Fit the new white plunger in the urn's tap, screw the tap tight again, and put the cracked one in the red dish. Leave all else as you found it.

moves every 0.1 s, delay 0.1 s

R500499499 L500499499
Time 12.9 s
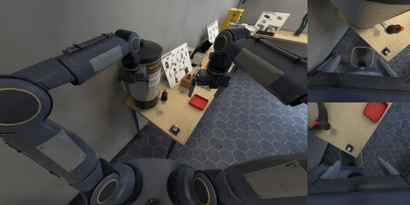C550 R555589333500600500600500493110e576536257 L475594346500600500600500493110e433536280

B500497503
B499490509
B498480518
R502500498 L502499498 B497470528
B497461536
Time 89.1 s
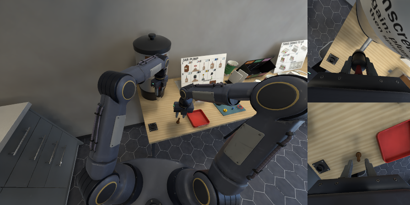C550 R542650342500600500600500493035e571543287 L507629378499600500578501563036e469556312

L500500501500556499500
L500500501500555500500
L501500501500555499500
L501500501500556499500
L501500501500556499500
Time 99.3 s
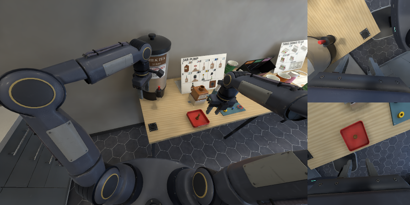C550 R581624332500600500600500493040e580537259 L484602349500600500457500410058e432541292

hold
hold
hold
hold
hold
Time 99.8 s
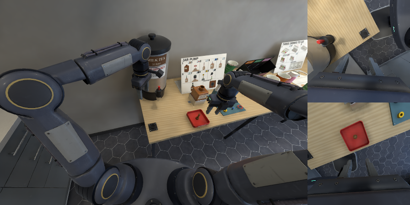C550 R581624332500600500600500493040e580537259 L484602349500600500457500410058e432540291

hold
hold
hold
hold
hold
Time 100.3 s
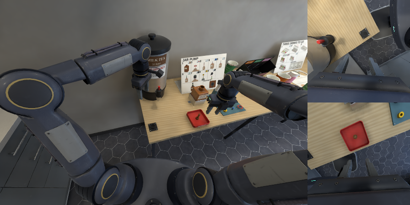C550 R581624332500600500600500493040e580537259 L484602349500600500457500410058e432540291

done
